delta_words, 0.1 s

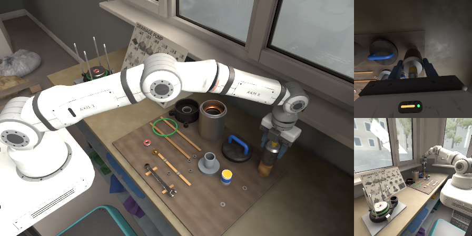R 320 664 555, 1 100 1, 67 0 -74, 54. Base. Camera 809, 0 68 73, 100 1 0

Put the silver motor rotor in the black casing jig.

R up 4 tipaway 0 close 10 B500500500
